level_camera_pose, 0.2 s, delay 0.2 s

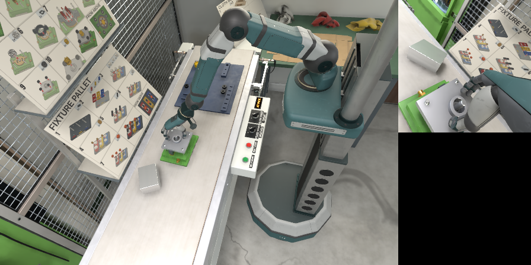R -228 978 724, -1 100 -6, -100 0 4, 57, tips 15 12 124, 24 82 125, 6 86 126. Base. Camera 1077, -10 79 60, 99 12 0
R443744431499600494400500504057t500500500i500500500m500500500 B500500500

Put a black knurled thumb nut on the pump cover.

R443734435499600494400500506055m500495500
